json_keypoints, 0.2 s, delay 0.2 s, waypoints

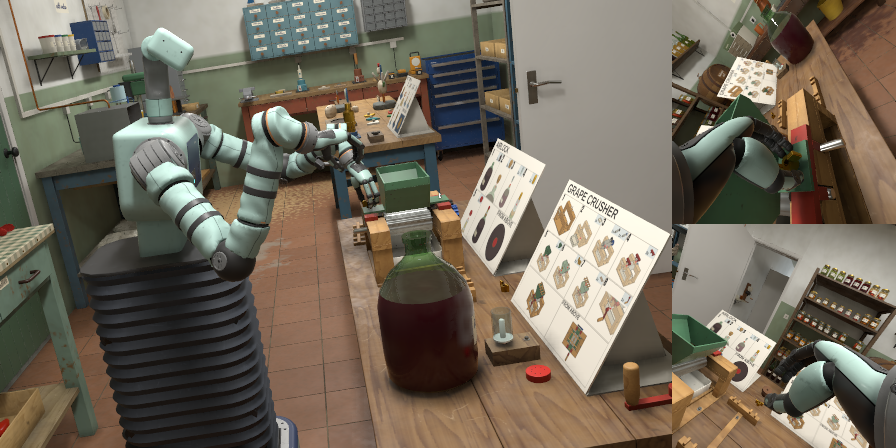R 485 -328 1121, 32 40 -86, 92 8 38, 25, tips 13 20 104, 20 58 105, 5 59 105. L 538 17 937, 10 5 -99, -49 87 0, 26, tips 12 -20 104, 20 -59 105, 5 -59 105. Base. Camera 416 -1802 1409, 1 96 -27, 99 -6 -15
{"right": {"points": [446.8, -376.0, 1224.5, 463.8, -329.3, 1112.9, 505.8, -325.7, 1130.1], "thumb": [12.7, 20.3, 104.4], "index": [20.1, 58.3, 105.1], "middle": [5.1, 58.5, 105.1]}, "left": {"points": [526.2, 10.6, 1056.0, 526.3, 37.2, 936.7, 549.1, -2.8, 936.7], "thumb": [12.3, -20.0, 104.4], "index": [19.9, -58.5, 105.2], "middle": [5.2, -58.8, 104.9]}, "base": [0.0, 0.0, 0.000]}

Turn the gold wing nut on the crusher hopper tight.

{"right": {"points": [447.0, -375.8, 1224.2, 464.1, -329.2, 1112.6, 505.8, -325.6, 1129.7], "thumb": [12.7, 19.8, 104.4]}, "left": {"points": [526.2, 10.5, 1068.4, 526.4, 37.0, 949.1, 549.1, -2.9, 949.1], "thumb": [12.4, -20.1, 104.4], "index": [20.7, -59.7, 105.5], "middle": [5.2, -59.2, 104.9]}, "base": [-0.1, -1.0, 0.000]}
